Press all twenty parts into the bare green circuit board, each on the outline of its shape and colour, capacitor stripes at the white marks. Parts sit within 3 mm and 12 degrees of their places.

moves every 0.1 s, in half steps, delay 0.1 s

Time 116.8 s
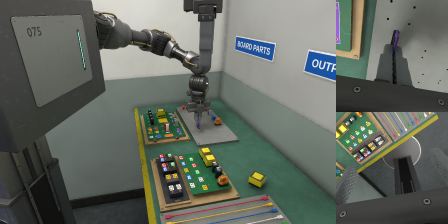C524 R523522361500600500480500402110e467433322 L535629492500600501598499519002e491532520

L407502493
L425502495
L446502495
L472510498
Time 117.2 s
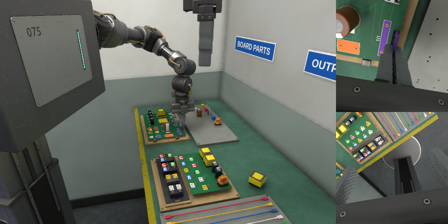C524 R523522361500600500480500402110e467433322 L517630491500600500598500519002e481528527

L490516500
hold
hold
L500500500
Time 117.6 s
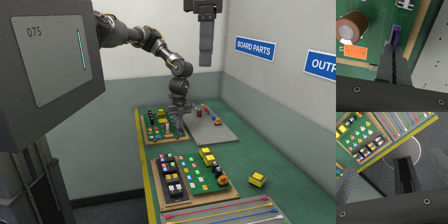C524 R523522361500600500480500402110e467432322 L514632490500600500598500519002e480529527

hold
hold
L500502498
L500504498
L500508500
